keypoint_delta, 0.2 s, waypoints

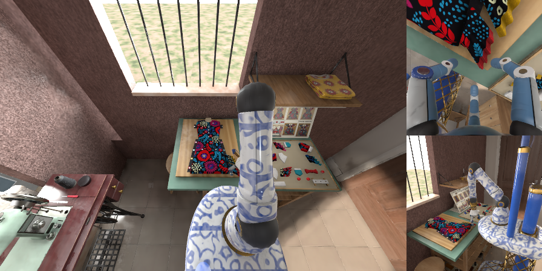R 213 771 321, -6 99 -12, 100 6 0, 70, tips 0 -43 147, 37 21 146, -37 22 147. Base. Head 0 52. Camera 829, 0 78 62, 100 0 0

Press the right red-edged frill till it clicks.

R492494511513505508513496510t500500500i499500500m499500500 B500500500 E501500
